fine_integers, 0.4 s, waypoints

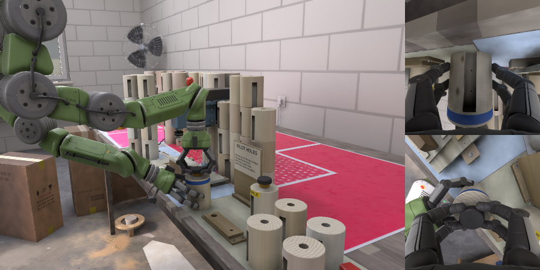R 521 -220 112, 0 0 -100, 66 -76 0, 14, tips 17 -17 128, 18 13 128, -18 19 129, -18 -20 129. L 517 -215 41, 70 -51 -50, 59 81 0, 70, tips 19 40 146, 18 -46 147, -18 -48 146, -18 42 146. Base. Camera -152 -965 466, 67 71 -22, 72 -69 -2
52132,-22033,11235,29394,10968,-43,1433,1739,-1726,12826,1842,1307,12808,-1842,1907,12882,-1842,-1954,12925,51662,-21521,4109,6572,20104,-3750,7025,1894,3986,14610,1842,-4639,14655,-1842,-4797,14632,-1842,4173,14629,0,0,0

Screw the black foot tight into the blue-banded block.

52177,-22023,11651,29158,11580,-46,76,1747,-1625,12785,1842,1015,12725,-1842,1458,12792,-1842,-1514,12784,51764,-21290,4084,6195,20203,-3548,5531,1873,219,13357,1742,1077,12685,-1942,893,12762,-1942,-1157,12412,3,-6,1
